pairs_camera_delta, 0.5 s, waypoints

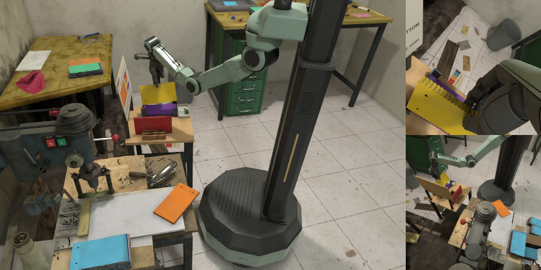R -273 -302 1770, 11 94 32, -8 -32 95, 7, tips 20 43 148, 31 69 150, 8 70 150, -13 52 68. Base. Camera 1561, 3 -79 -62

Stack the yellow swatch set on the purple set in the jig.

position x=-2 y=+11 z=+8 rotation rx=+0.7 ry=+0.0 rz=+0.1 grip=-7 thumb thumb_x=+2 thumb_y=+20 thumb_z=-7 index index_x=-2 index_y=-11 index_z=-4 middle middle_x=-2 middle_y=-11 middle_z=-5 ring ring_x=+0 ring_y=+0 ring_z=+0 | base forward=+0 left=+0 turn_left=+0.0
